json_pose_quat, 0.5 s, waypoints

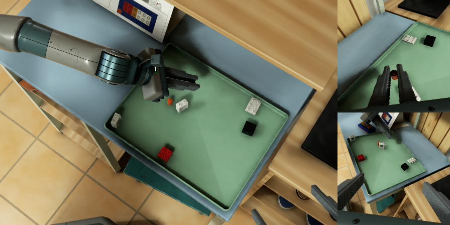R 529 -356 244, 41 64 -65, 84 -54 0, 128. L 704 -1 90, 54 -53 -65, -70 -71 -1, 14. Camera 293 -239 1140, 27 22 -94, 59 -81 -2
{"right": {"position": [0.529, -0.356, 0.244], "rotation": [0.203, -0.796, -0.435, -0.368], "gripper": 0.128}, "left": {"position": [0.704, -0.001, 0.090], "rotation": [0.155, 0.841, -0.346, 0.386], "gripper": 0.014}}

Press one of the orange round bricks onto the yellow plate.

{"right": {"position": [0.528, -0.356, 0.244]}, "left": {"position": [0.646, 0.149, 0.086], "rotation": [0.219, 0.775, -0.476, 0.354], "gripper": 0.000}}
